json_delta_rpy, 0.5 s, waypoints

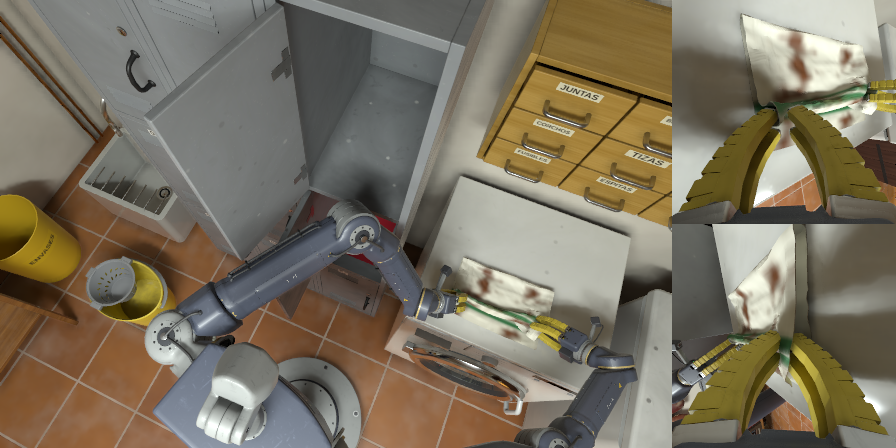R 685 -450 876, 15 77 -61, -8 -61 -79, 0. L 609 -224 879, 56 -40 -72, 12 -83 55, 12. Camera 132 -128 2229, 31 25 -92, 60 -80 -1

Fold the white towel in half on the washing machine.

{"right": {"position": {"x": 0.0, "y": -0.1, "z": 0.0}}, "left": {"position": {"x": -4.7, "y": 1.4, "z": 7.5}, "rotation": {"roll": -0.1, "pitch": -0.3, "yaw": -0.2}, "grip": 0.27}}
